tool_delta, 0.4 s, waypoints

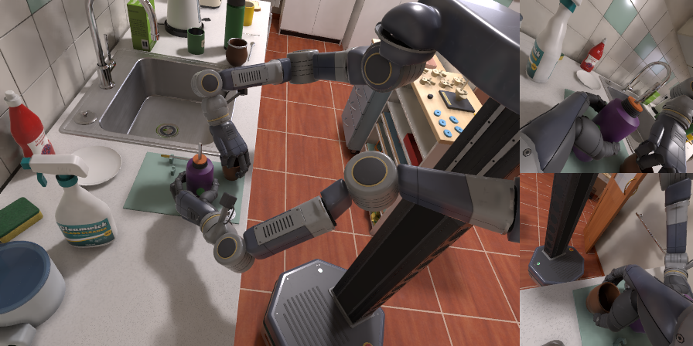R 20 672 635, 0 100 0, 67 0 -74, 51, tips 15 14 124, 24 79 125, 6 80 125, -10 40 60, -21 40 54. L -62 627 528, 8 24 97, 100 -1 -8, 58, tips 15 -10 124, 24 -83 125, 7 -83 125, -10 -43 56, -22 -42 51. Base. Camera 720, 11 73 67, 99 -14 0

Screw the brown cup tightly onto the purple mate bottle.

R494504466500500492485t502531493i498483497m500484496r500501497l500501498 L500500500500500500485t501469494i498516498m499517496r500500500l501500500
